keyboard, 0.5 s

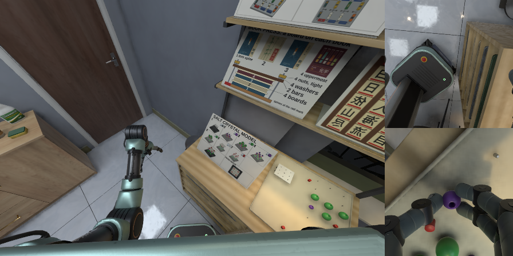R 711 806 -3, -4 100 8, -99 -3 -14, 12, tips 0 -14 146, 12 15 147, -12 15 147. L -233 653 335, 0 100 0, 65 0 76, 126, tips 0 75 145, 12 -74 147, -12 -74 147. Base. Camera 1619, 0 76 66, 100 0 0

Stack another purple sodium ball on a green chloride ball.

R> a17 r34 w43 e1 x12 middle 0 -1 0
